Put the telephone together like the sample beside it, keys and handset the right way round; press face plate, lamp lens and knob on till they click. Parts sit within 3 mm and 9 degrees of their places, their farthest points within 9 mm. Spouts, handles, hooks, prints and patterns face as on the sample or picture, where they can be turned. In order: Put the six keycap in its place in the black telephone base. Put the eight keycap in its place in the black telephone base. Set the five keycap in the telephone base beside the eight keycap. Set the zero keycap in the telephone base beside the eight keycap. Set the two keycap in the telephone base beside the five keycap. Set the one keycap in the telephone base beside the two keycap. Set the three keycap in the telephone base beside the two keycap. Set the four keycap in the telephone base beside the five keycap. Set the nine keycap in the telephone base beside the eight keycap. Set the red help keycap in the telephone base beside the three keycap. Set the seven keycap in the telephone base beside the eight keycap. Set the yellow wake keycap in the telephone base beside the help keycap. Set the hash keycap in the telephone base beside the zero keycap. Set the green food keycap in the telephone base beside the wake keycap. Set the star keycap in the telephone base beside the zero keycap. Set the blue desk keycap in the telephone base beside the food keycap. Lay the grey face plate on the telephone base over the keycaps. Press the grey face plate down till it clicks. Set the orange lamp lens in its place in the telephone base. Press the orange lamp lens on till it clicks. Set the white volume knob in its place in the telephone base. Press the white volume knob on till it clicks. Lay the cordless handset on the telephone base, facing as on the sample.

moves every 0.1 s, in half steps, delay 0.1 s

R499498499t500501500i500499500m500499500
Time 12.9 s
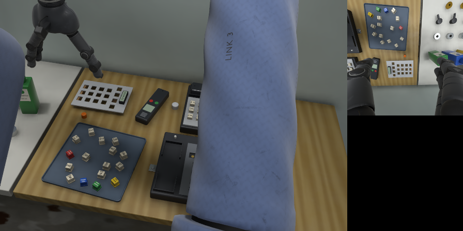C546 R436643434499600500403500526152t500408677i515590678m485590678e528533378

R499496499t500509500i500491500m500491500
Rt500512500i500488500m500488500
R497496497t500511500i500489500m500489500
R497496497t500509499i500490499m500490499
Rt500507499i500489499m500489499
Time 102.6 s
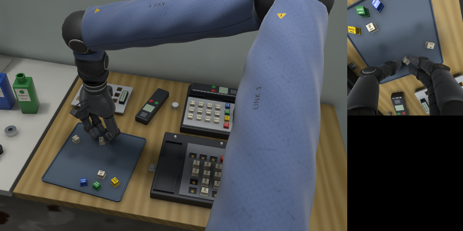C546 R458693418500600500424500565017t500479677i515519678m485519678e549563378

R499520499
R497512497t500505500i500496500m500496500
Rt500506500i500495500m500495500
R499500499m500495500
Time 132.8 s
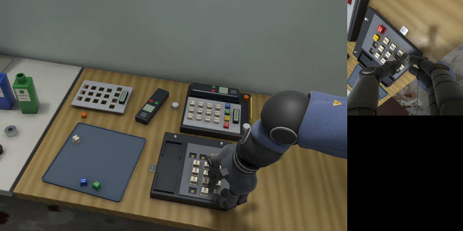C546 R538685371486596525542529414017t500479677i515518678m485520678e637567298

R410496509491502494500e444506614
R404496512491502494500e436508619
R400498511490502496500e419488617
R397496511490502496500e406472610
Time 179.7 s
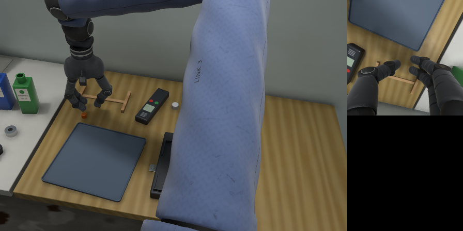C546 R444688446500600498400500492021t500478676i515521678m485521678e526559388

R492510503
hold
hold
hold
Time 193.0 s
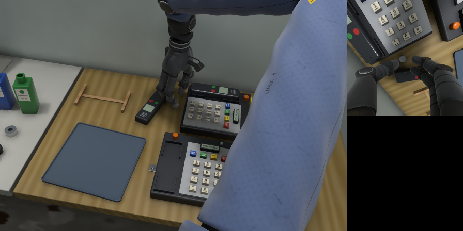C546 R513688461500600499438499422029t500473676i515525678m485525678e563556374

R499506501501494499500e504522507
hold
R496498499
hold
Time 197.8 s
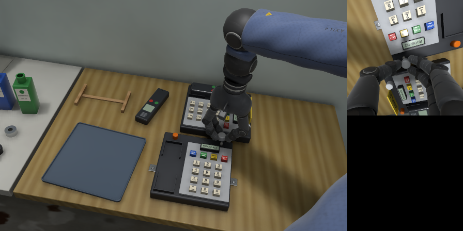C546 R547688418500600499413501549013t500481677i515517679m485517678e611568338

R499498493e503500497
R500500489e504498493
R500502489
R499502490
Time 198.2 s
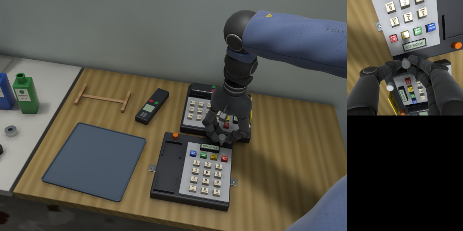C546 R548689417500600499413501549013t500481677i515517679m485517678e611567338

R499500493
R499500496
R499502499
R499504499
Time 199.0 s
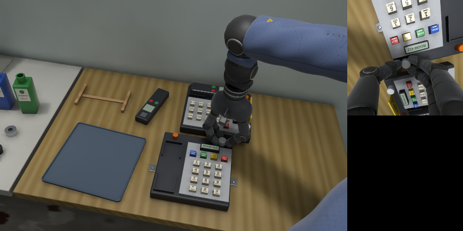C546 R548691416500600499413501548013t500481677i515517679m485517678e612569337

R497502500t500503499i500497499m500497499
R499500499t500501500i500499500m500499500
Rt500499500i500501500m500501500
Rt500498500i500502500m500502500
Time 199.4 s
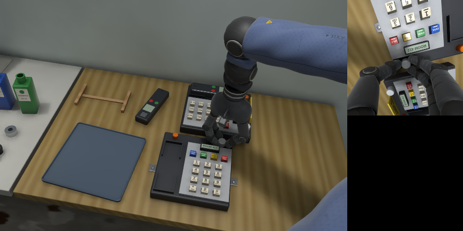C546 R548692416500600499413501549014t500480677i515517679m485517679e612569337

Rt500497500i500504500m500504500
Ri500503500m500503500
hold
Rt500500499i500502500m500501500
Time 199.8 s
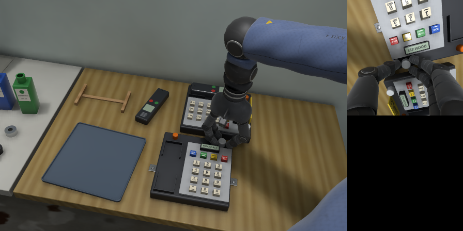C546 R548692416500600499413501549021t500477677i515520679m485520679e612569337

Rt500501500i500501500
hold
R497496500i500500499
R497490500
R497484500
R493476501
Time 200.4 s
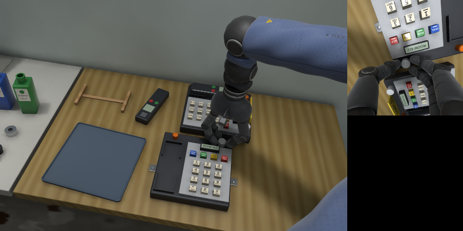C546 R548691416500600499413501549020t500478677i515521678m485521679e612569337

R487474504
R477480509
R473488510
R479496507
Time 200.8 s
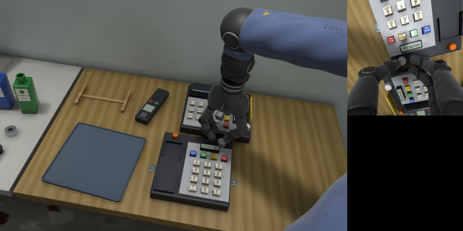C546 R545687417500600499413501548020t500478677i515521678m485521679e611567338

R487500504
hold
hold
hold
R496500499
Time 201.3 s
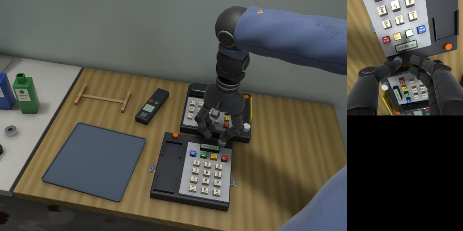C546 R543687418500600499413501549020t500478677i515521678m485521679e609567341

R497502500
R497504500
R499506499
R497512497e501504501
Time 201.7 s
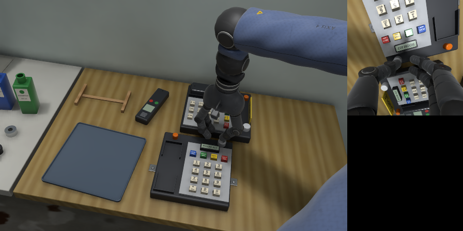C546 R543688419501600499413501549020t500478677i515521678m485521679e609568341

R497516497t500499500
R496520499
R499524499
R499530499
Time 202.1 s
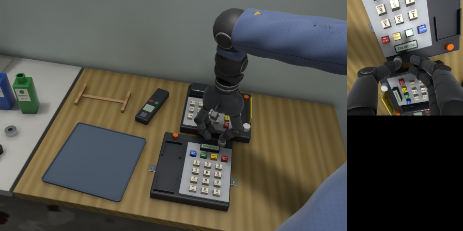C546 R543688418502600499413502549020t500479675i515521678m485521679e608567342

R496534499t500498502
R496534499t500497503
Rt500497504
Rt500496504
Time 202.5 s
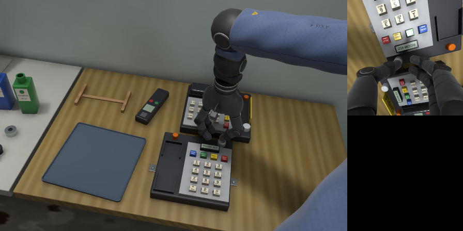C546 R543689418503600498413503549019t500479674i515521678m485521679e607567343

hold
R496532499t500496505
R496524499
R497514497t500496505
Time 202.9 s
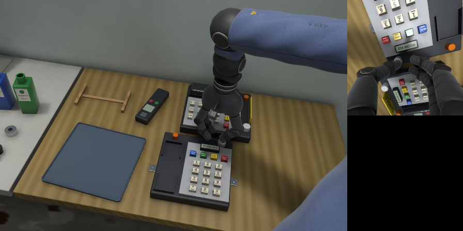C546 R543689418503600498413504549020t500479675i515521678m485521679e607567344

R499508499t500496504
R500502497
R500494497
R499488499t500494502i500502501m500502500
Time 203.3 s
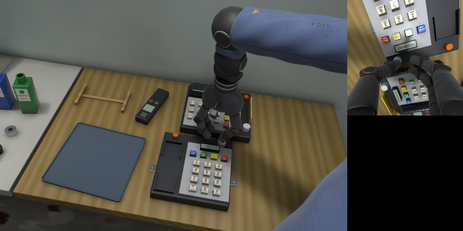C546 R542688419502600498413502549020t500478678i515521678m485521679e607567343

R497482497t500484500i500510500m500511499
R492476500t500482497i500519500m500519499
R479470513t500484497i500519500m500520500
R461464529501500501500i500514500e473482524
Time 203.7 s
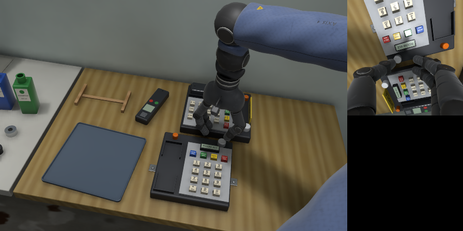C546 R542684419500600499413501549048t500462678i515532678m485533678e608566341

R440474547501498501500e455484546
R426486561m500502500e441494563
R416498569501498501500e433504571
R413498571e430508571
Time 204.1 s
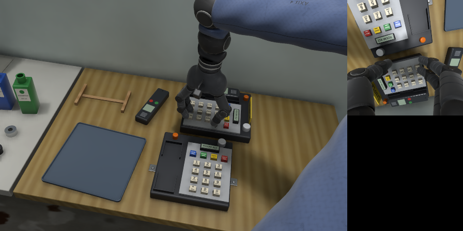C546 R528680430500600500412500548064t500456677i515542678m485542678e599562350

R410496571503498503500e426508570
R411500570503496503500
R413508569
R416518569503498503500
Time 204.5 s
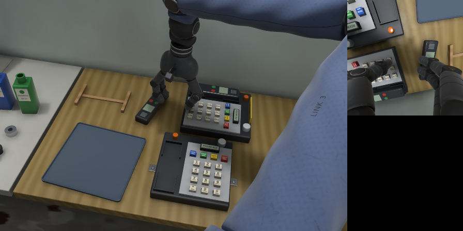C546 R510680446498600500411498546064t500456677i515542678m485542678e582563365

R427536560e431532556
R441546549
R459538530503498500500
R480522514
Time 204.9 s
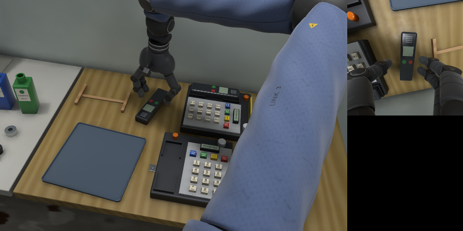C546 R495688459497600500411497545064t500456677i515542678m485542678e566569378

R494506503
R499500499
hold
hold
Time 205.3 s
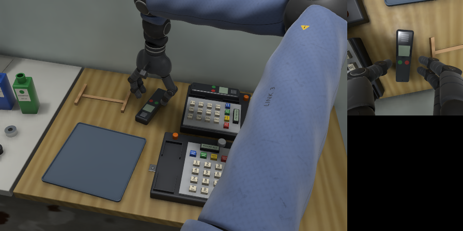C546 R494690460497600501410497544064t500456677i515542678m485542678e564571380

R499504499t500501500i500499500m500499500
R499510496
R500514494
R500514494
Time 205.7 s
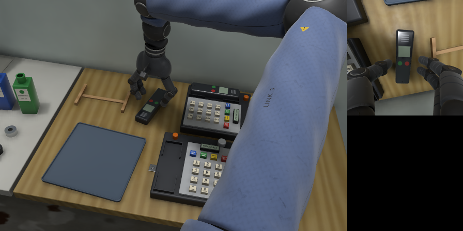C546 R494692460497600501410497544063t500456677i515542678m485542678e564572380

R500520497
R499524499
R499522499
R497514497t500505500i500496500m500495500
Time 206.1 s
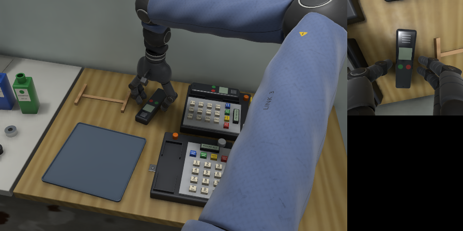C546 R494697459497600501410497544063t500456677i515542678m485542678e565575380

Ri500495500
Rt500505500i500495500m500495500
Rt500506500i500495500m500494500
Rt500506500i500495500m500494500
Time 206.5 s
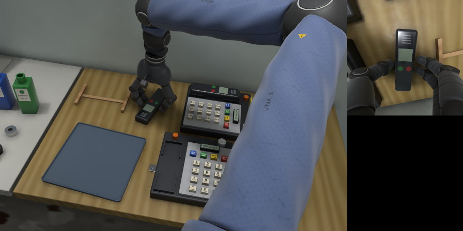C546 R494698459497600502410497544054t500461677i515537678m485537678e565576381

Rt500506500i500495500m500494500
Rt500506500i500495500m500494500
Rt500500499i500495500m500499500
Rt500502499i500499499m500498499
Rt500506498i500497499m500495498
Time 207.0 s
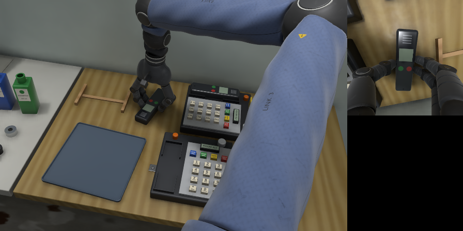C546 R494698459497600502410497544044t500466677i515532678m485532679e565576381

Rt500512497i500494498m500492498
Rt500515496i500492498m500490497
Rt500513497i500491498m500490498
R497486500
R499474499e497486497
R499450499e499474493
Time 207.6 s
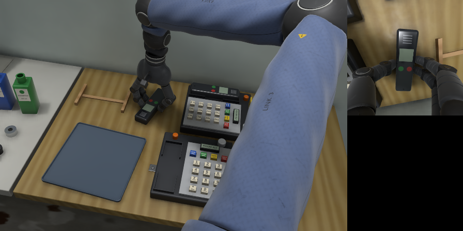C546 R494698459497600502410497544041t500468676i515532678m485531678e565576381

R499432496500496500500e500464489
R500428486500482500500e504458484
R501436476500466500500e507458482
R505460463500446500500e511464480
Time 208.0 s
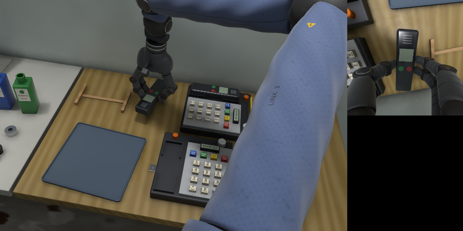C546 R494686458497600502408496539041t500468677i515532678m485531678e566567377

R508482452497430500500e513468479
R511494446497422500500e515470479
R509496445499418499500e515472479
R509496445500418500500e513472479
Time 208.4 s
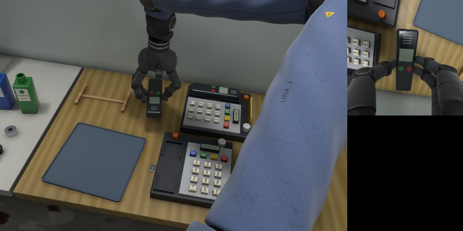C546 R496681449496600500400496492041t500468677i515532678m485531678e569559372

R509496445499418501500e511470477
R509496445497418500500e510470479
R509496445499420499500e507472482
R509498445499420499500e505470480
